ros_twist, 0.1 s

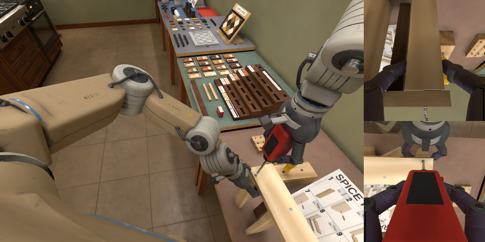R 410 -33 411, 1 2 -100, 75 66 2, 34, tips 0 -27 145, 0 24 146. L 408 -33 220, 39 -48 -78, 76 65 -2, 37, tips 0 28 145, 0 -26 146. Base. Camera 84 42 787, 57 35 -74, 52 -86 0

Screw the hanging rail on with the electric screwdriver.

right_twist: {linear: {x: 0.000, y: 0.000, z: 0.000}, angular: {x: 0.00, y: 0.00, z: 0.00}}
right_gripper: {position: 0.019}
right_thumb: {thumb_x: 0.000, thumb_y: 0.000, thumb_z: 0.000}
right_index: {index_x: 0.000, index_y: 0.000, index_z: 0.000}
left_twist: {linear: {x: 0.000, y: 0.000, z: 0.000}, angular: {x: 0.00, y: 0.00, z: 0.00}}
left_gripper: {position: 0.023}
left_thumb: {thumb_x: 0.000, thumb_y: 0.000, thumb_z: 0.000}
left_index: {index_x: 0.000, index_y: 0.000, index_z: 0.000}
cmd_vel: {linear: {x: 0.000, y: 0.000}, angular: {z: 0.00}}
